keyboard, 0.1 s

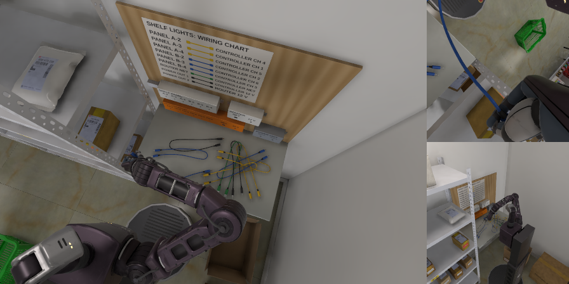R -270 797 230, -17 48 86, -67 59 -46, 0, tips 7 37 102, 15 35 102, 5 38 53, -8 36 47, -18 35 43. Base. Camera 1977, 1 94 33, 100 -1 0

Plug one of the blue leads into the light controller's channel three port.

> a5 f10 w18 k4 e1 j4
